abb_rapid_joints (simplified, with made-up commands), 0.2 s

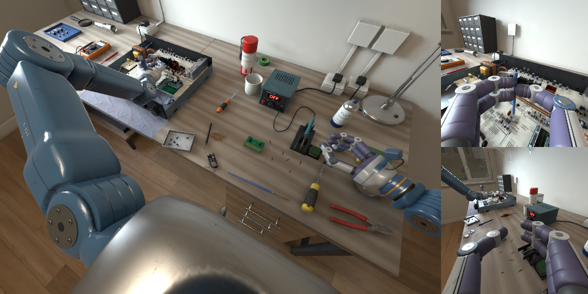R joints 138 24 125 -86 62 98, 517 -83 180, 41 89 -17, 91 -42 -1, 21, tips 0 -20 145, 12 18 147, -12 18 147. L joints 129 64 90 -17 53 62, 613 679 111, 80 59 -14, 59 -80 0, 0, tips 0 9 129, 12 -7 131, -12 -7 130. Torso joints 620. Camera 135 36 607, 44 27 -86, 52 -86 -1
T_ROB_R: MoveAbsJ [137.7,23.8,124.5,-86.1,62.2,98.3], v10, fine, tool0;
T_ROB_R: g_MoveTo 20.8;
T_ROB_R: Set_thumb [0.0,-19.9,145.5];
T_ROB_R: Set_index [11.5,18.1,146.9];
T_ROB_R: Set_middle [-11.5,18.1,146.9];
T_ROB_L: MoveAbsJ [129.5,64.1,90.3,-16.5,53.3,62.2], v10, fine, tool0;
T_ROB_L: g_MoveTo 0.0;
T_ROB_L: Set_thumb [0.0,9.3,129.3];
T_ROB_L: Set_index [11.5,-6.7,130.6];
T_ROB_L: Set_middle [-11.5,-6.8,130.4];
Set_torso [620.4];

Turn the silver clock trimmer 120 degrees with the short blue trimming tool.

T_ROB_R: g_MoveTo 21.1;
T_ROB_R: Set_thumb [0.0,-20.2,145.6];
T_ROB_R: Set_index [11.5,18.4,147.0];
T_ROB_R: Set_middle [-11.5,18.4,147.0];
T_ROB_L: MoveAbsJ [129.0,63.8,90.2,-16.5,53.5,62.7], v10, fine, tool0;
T_ROB_L: Set_thumb [0.0,-2.5,121.2];
T_ROB_L: Set_index [11.5,3.4,124.4];
T_ROB_L: Set_middle [-11.5,3.2,124.2];
